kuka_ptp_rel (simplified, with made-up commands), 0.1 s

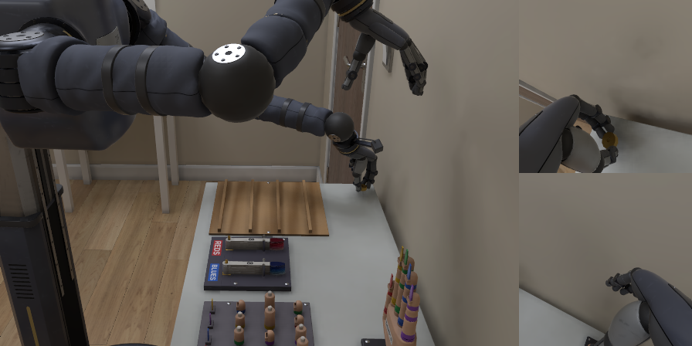R joints 93 21 -70 90 -122 95 -119, 609 -50 425, 0 0 -100, 100 0 0, 96, tips 15 -12 123, 21 106 124, 4 106 125, -13 107 122, -28 104 102. L joints 42 26 -46 62 9 -73 77, 655 327 26, 0 0 -100, -66 -75 0, 17, tips 15 -31 124, 24 -63 125, 6 -63 125, -10 -40 61, -21 -40 55. Torso joints 771. Camera 449 -951 699, -5 89 -45, 100 6 0

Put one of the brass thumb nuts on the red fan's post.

R: PTP_REL {A1 0.06, A2 -0.04, A3 0.03, A4 -0.13, A5 0.05, A6 0.01, A7 -0.09}
L: PTP_REL {A1 -1.76, A2 2.45, A3 -1.26, A4 6.52, A5 1.40, A6 -1.05, A7 -0.24}
L: GRIP(2.5)
L: SET_index({index_x -0.2, index_y 1.3, index_z 0.2})
